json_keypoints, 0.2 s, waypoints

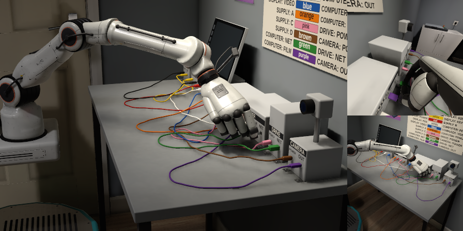R 722 -577 831, 44 4 -90, 1 -100 -4, 1, tips 25 51 155, 26 82 157, 9 65 89, -14 61 79, -31 59 72. Base. Camera 196 -1813 1327, 23 92 -31, 97 -24 -1
{"arm": {"points": [669.7, -581.8, 938.8, 722.1, -567.0, 831.4, 722.3, -587.7, 830.7], "thumb": [25.3, 51.3, 154.7], "index": [26.3, 81.9, 156.7], "middle": [8.8, 64.6, 88.9], "ring": [-14.3, 61.4, 78.8], "little": [-31.3, 59.5, 71.6]}, "base": [0.0, 0.0, 0.000]}

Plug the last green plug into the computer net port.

{"arm": {"points": [673.6, -583.0, 937.3, 725.8, -568.0, 829.8, 726.2, -588.0, 829.0], "thumb": [27.1, 61.3, 150.5], "index": [27.7, 72.8, 152.5], "middle": [8.8, 64.6, 89.0], "ring": [-14.5, 61.4, 78.5], "little": [-30.9, 59.9, 71.6]}, "base": [-0.2, 0.2, 0.000]}
